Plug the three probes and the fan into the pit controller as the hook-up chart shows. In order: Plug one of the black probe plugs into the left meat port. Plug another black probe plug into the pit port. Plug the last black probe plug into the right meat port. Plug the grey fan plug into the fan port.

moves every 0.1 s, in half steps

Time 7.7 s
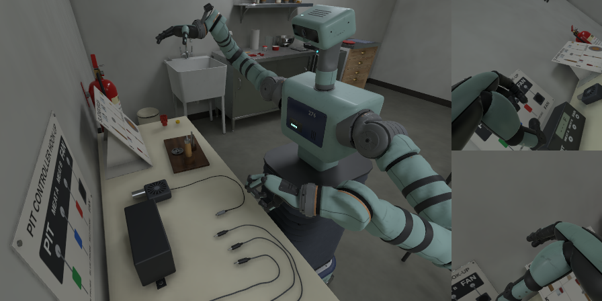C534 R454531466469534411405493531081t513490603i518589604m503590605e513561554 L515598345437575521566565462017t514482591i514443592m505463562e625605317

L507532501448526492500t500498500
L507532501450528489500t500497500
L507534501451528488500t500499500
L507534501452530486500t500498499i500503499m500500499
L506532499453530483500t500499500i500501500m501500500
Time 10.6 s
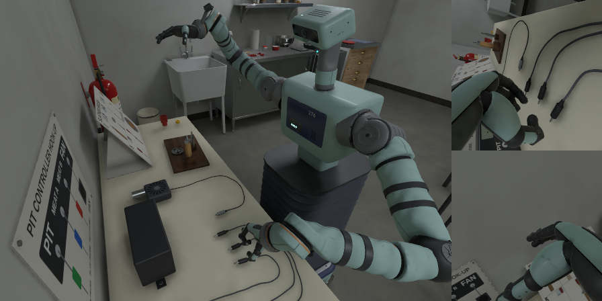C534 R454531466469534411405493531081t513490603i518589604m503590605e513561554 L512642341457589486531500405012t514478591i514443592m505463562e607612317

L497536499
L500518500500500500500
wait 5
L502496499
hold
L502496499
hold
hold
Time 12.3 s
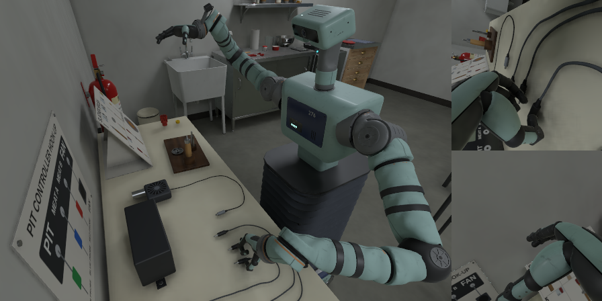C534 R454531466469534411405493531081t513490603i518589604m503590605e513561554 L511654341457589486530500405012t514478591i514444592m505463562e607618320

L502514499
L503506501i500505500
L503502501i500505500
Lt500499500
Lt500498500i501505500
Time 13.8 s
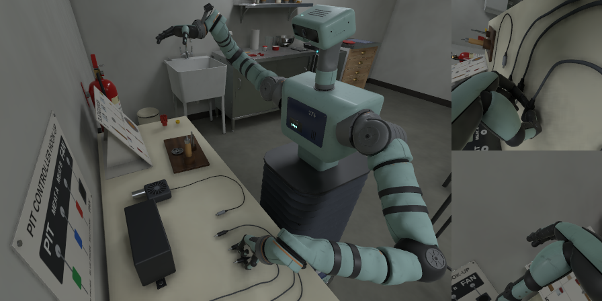C534 R454531466469534411405493531081t513490603i518589604m503590605e513561554 L511655341457589486530500405002t515472590i515452591m505463557e606620321

L463470520t500497499i501503499
L447472528500496500500m500499498
L433476531501492497500
L423482534501490497500
L419484535501488497500t500496499i500504498
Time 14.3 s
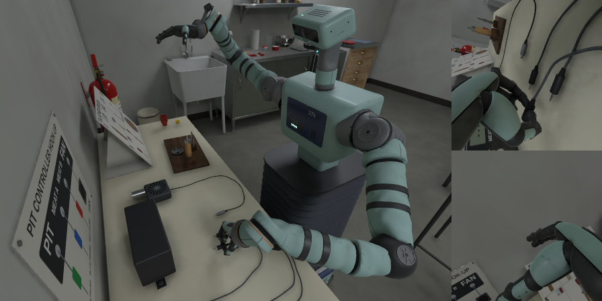C534 R454531466469534411405493531081t513490603i518589604m503590605e513561554 L494648348459590485535500406003t515472590i516452592m505462554e589618323

L420488533501488497500t500495498i500505497
L427490528502490499500t501494498i501506497m500500499
L435492522500494500500t501493497i501506496
L442496517500496500500i501507496
L452498510
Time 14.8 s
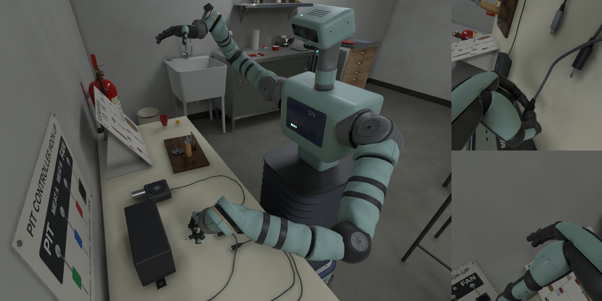C534 R454531466469534411405493531081t513490603i518589604m503590605e513561554 L474647355463591483542500409002t515472590i515452591m505462553e569616330

L461498506
L470498500
L480500498
L490498498t501494498i501506497
Lt501497499i501504498
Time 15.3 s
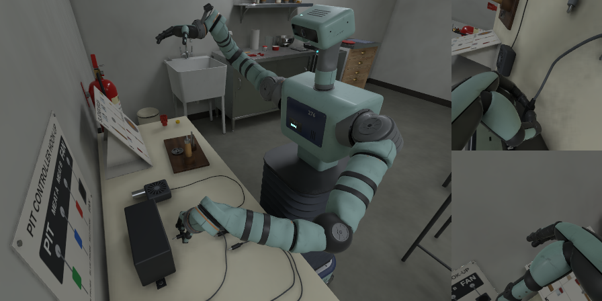C534 R453531466469533411405493531081t513490603i518589604m503590605e513562554 L466648356463591483542500409002t515472590i515452591m505462553e562615335

Lt500497499i500503499m500500501
hold
hold
Li501503498m500500501
L504496498
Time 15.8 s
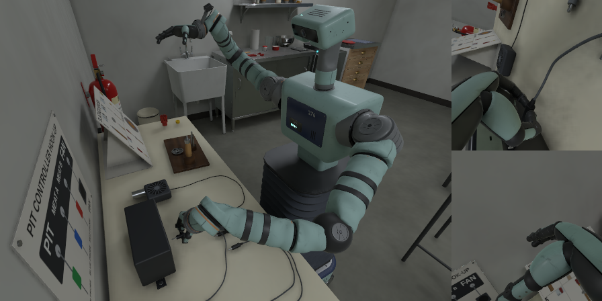C534 R454531466469533411405493531081t513490603i518589604m503590605e513562554 L466647356462591483542500409003t515472590i515452592m505462554e562615335

L503496497
hold
hold
hold
L499496498
L496496495
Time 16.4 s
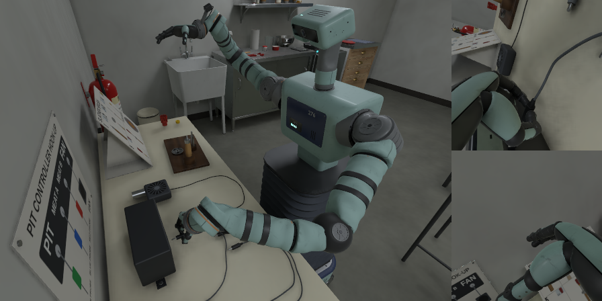C534 R454531466469533411405493531081t513490603i518589604m503590605e513562554 L466647355462591483542500409003t515472590i516452592m505462554e562615335

L494496496
L494494496
L496496495
L497496497
L497496497
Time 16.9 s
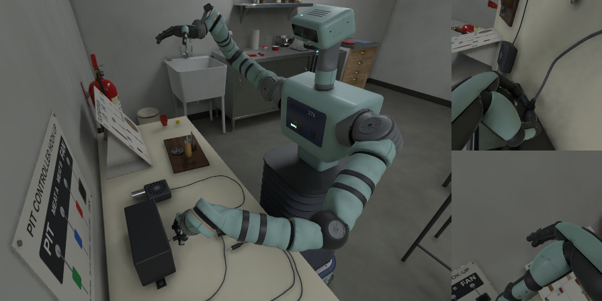C534 R454531466469533411405493531081t513490603i518589604m503590605e513562554 L464647354463591483542500409003t515472590i516452592m505462554e560614336

L497496497
L497498497
L498498496
hold
hold
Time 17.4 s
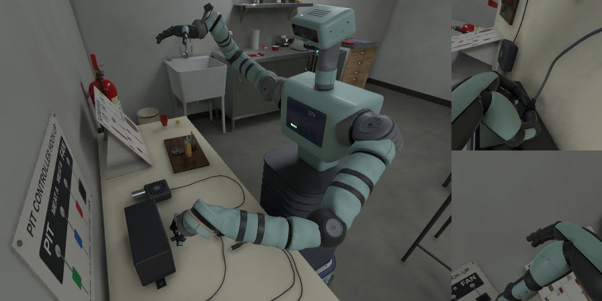C534 R454531466469533411405493531081t513490603i518589604m503590605e513562554 L463647353462591483542500409003t515472590i516452591m505462554e559613337

Li500504498
hold
Lt501495498i501505497
L499496498t501490495i502510494
L498496496t502484491i503515490
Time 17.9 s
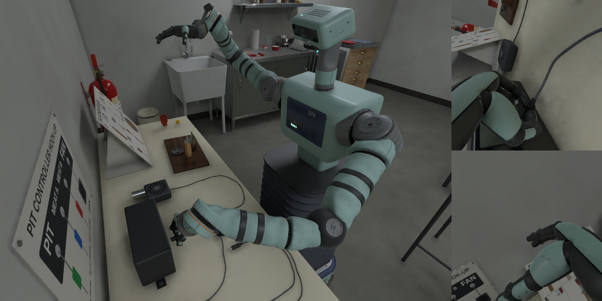C534 R454531466469533411405493531081t513490603i518589604m503590605e513561554 L462647353462591483542500409002t515472590i516452591m505462554e558613337

L498498495t502481489i504517488m500500499
L497498493t502480488i504518487
L497498493t502479488i504519487
L497498493m500500499
L497496493
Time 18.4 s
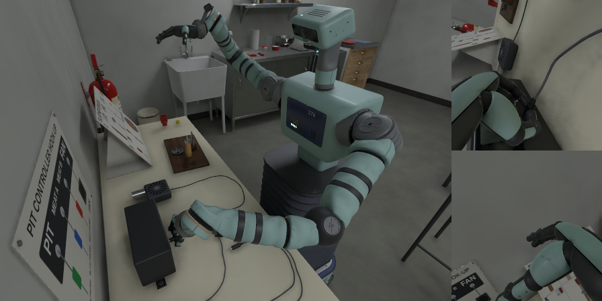C534 R454531466469533411405494531081t513490603i518589604m503590605e513561554 L461647353462591483542500409002t515471591i515452592m505462553e557613337

L497496493
L495498493
R501498497 L495498493t502481487i505520484
L494498492
L492498492
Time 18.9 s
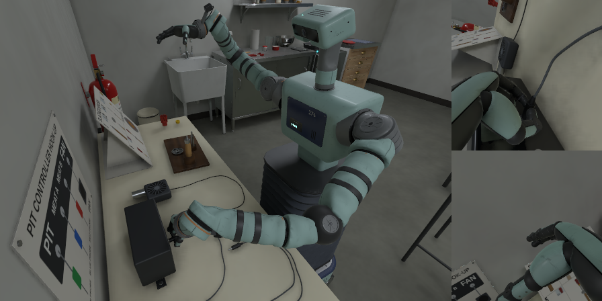C534 R454531467469533411405493531081t513490603i518589604m503590605e513561554 L461647352462591483542500409001t517470590i515452592m505462553e556612338

L492496492
L493496490t500482489i505520485
L492496491
L494496492
L497494493
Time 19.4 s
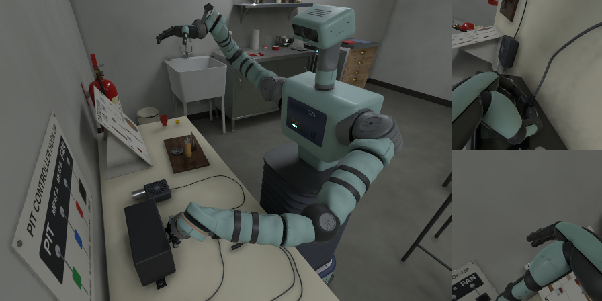C534 R454531466469533411405493531081t513490603i518589604m503590605e513561554 L459647352462591483542500409000t518470590i515452592m505462553e555612339

hold
hold
hold
L499496494t499491495i502511493
L503496497t499500500i500501500
L505496498t500501500i499499500
